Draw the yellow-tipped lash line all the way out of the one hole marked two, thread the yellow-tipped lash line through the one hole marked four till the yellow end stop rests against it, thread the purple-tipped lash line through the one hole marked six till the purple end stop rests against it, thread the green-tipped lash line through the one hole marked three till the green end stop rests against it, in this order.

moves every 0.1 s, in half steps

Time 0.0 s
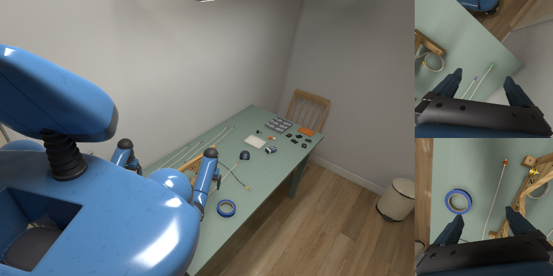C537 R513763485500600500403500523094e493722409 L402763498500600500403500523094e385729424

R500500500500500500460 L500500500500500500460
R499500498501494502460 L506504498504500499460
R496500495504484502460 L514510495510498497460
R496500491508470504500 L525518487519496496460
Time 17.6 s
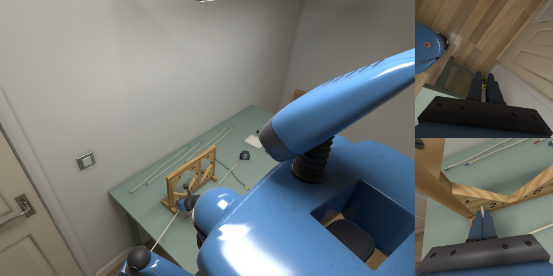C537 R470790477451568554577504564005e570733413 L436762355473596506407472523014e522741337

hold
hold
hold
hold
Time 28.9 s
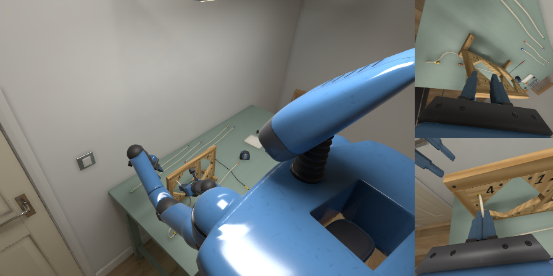C537 R475754474441563551567504574005e580737410 L448739482535590527529462588030e471702401

R492496509 L545516527488552514500
R490496510 L546516518487544510500
R488494511 L540518510489534506500
R489494508 L531518505492522503500
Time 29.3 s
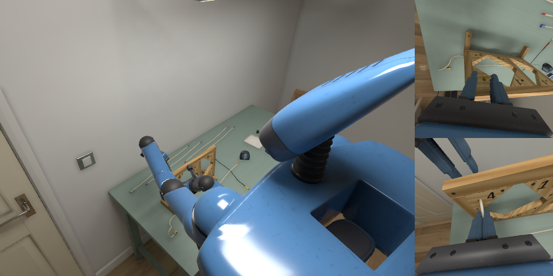C537 R473753476442564549567504574005e576736412 L457743486534594506560473575030e475688412

R490496507 L522520503496514501500
L515522504498508501500
R498498501 L511526502
L508524501
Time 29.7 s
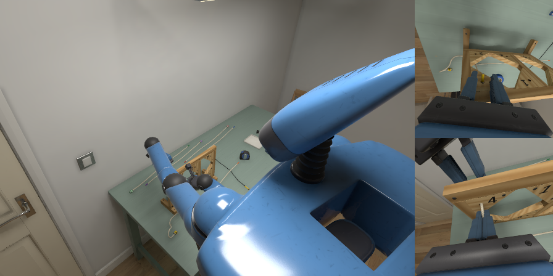C537 R471753477442564549567504574005e575735413 L461748487534594502565475571030e476685414

L507520500500500500470
L504510499
hold
hold
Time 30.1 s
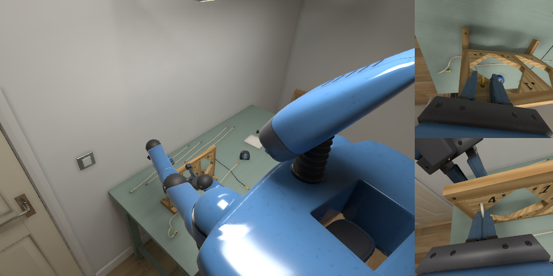C537 R471753477442564549567504574005e575735413 L462751487534594502566475571028e477685415

hold
hold
hold
hold
